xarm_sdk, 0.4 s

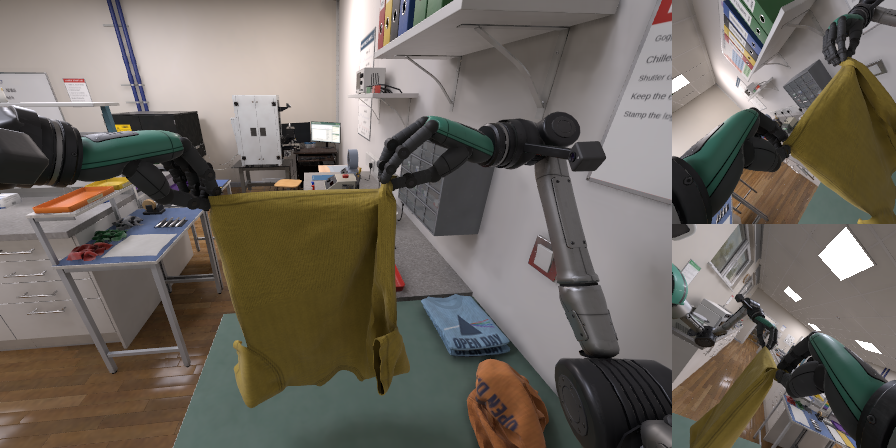R 449 -120 1443, 0 75 -66, 1 66 75, 0, tips 17 45 121, 18 60 127, 4 58 126, -13 51 121, -28 53 110. L 447 139 1419, 42 -31 -85, -67 52 -52, 0, tips 15 -48 121, 20 -60 127, 4 -54 123, -12 -51 122, -28 -54 109. Base. Head -5 25. Camera 92 -8 1548, 90 -8 -42, -9 -100 0
right.set_servo_cartesian([448.6, -119.6, 1443.2, 131.4, -0.3, 179.8])
right.set_gripper_position(0)
right.move_thumb(16.9, 45.4, 121.4)
right.move_index(18.1, 60.2, 126.7)
right.move_middle(4.0, 58.4, 125.7)
right.move_ring(-12.6, 50.8, 121.4)
right.move_little(-27.5, 52.8, 109.5)
left.set_servo_cartesian([446.6, 139.2, 1419.5, -148.5, 0.6, -127.4])
left.set_gripper_position(0)
left.move_thumb(15.0, -48.1, 121.1)
left.move_index(20.2, -60.1, 126.7)
left.move_middle(3.8, -53.5, 123.1)
left.move_ring(-12.3, -51.4, 121.8)
left.move_little(-27.6, -53.6, 109.4)
base.move(0.0, 0.0, 0.0)
head.move(-5.0, 25.0)

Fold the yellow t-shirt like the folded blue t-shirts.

right.set_servo_cartesian([450.9, -125.7, 1440.4, 132.2, -0.4, 178.8])
right.move_thumb(18.6, 66.8, 110.6)
right.move_index(19.7, 39.3, 118.2)
right.move_middle(4.5, 49.7, 121.4)
right.move_ring(-12.6, 50.7, 121.4)
left.set_servo_cartesian([441.8, 145.2, 1442.6, -147.9, 0.4, -124.2])
left.move_thumb(18.6, -68.9, 110.0)
left.move_index(19.6, -38.9, 118.5)
left.move_middle(4.2, -49.9, 121.2)
left.move_little(-27.5, -53.6, 109.4)
base.move(0.0, -0.2, 0.0)
head.move(-5.0, 25.1)
